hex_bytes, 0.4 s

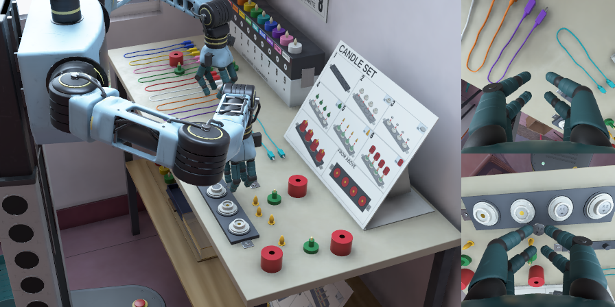R 19 952 1298, 0 100 1, -31 -1 95, 15, tips 19 -15 131, 19 17 131, -19 12 129, -19 -10 129. L -37 904 1654, 0 100 0, 87 0 -49, 21, tips 19 19 131, 19 -19 131, -19 -19 131, -19 18 131. Base. Camera 1015, 0 56 83, 100 0 0

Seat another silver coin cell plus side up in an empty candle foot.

85F73C8AD8038099CDFE98008008008008008008008008008008008007FB8037FE800800800CEF800800800800800800800800800800800800800800800
